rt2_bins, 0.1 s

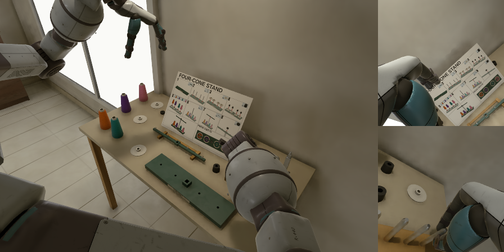R 777 -212 95, 7 -16 -98, 98 -17 9, 0, tips 21 44 153, 24 72 155, 9 54 93. L 599 272 481, 0 0 -100, -100 0 0, 119, tips 21 14 152, 30 -130 154, 6 -130 154. Base. Camera 204 -492 789, 49 62 -61, 79 -61 1

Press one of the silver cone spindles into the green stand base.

0 128 128 128 128 128 128 255 128 129 127 128 128 128 128 128 127 128 128 128 128 128 128 0 128 128 128 128 128 128 128 128 128 128 128 128
